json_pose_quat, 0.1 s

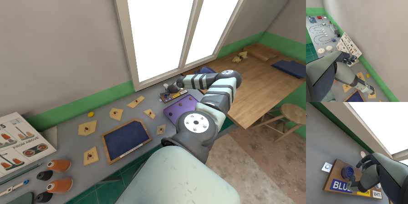R 367 -559 49, 0 0 -100, 74 -68 0, 17, tips 14 18 91, 15 58 92, 6 37 54, -8 35 48. L 468 123 626, 48 -68 -56, -56 -73 40, 81, tips 13 10 103, 18 -89 104, 3 -89 105, -11 -90 102. Base. Head -50 54. Camera 100 -58 706, 38 -45 -81, -77 -64 0
{"right": {"position": [0.367, -0.559, 0.049], "rotation": [0.000, 0.916, 0.401, -0.002], "gripper": 0.017, "thumb": [0.014, 0.018, 0.091], "index": [0.015, 0.058, 0.092], "middle": [0.006, 0.037, 0.054], "ring": [-0.008, 0.035, 0.048]}, "left": {"position": [0.468, 0.123, 0.626], "rotation": [0.313, 0.861, -0.197, 0.348], "gripper": 0.081, "thumb": [0.013, 0.010, 0.103], "index": [0.018, -0.089, 0.104], "middle": [0.003, -0.089, 0.105], "ring": [-0.011, -0.090, 0.102]}, "base": [0.000, 0.000, 0.000], "head": [-0.873, 0.942]}

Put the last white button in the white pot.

{"right": {"position": [0.334, -0.572, 0.051], "rotation": [-0.001, 0.940, 0.340, -0.002], "gripper": 0.027, "thumb": [0.013, 0.011, 0.091], "index": [0.014, 0.067, 0.091], "middle": [0.006, 0.038, 0.059], "ring": [-0.008, 0.033, 0.053]}, "left": {"position": [0.467, 0.123, 0.626], "rotation": [0.314, 0.861, -0.197, 0.348]}}
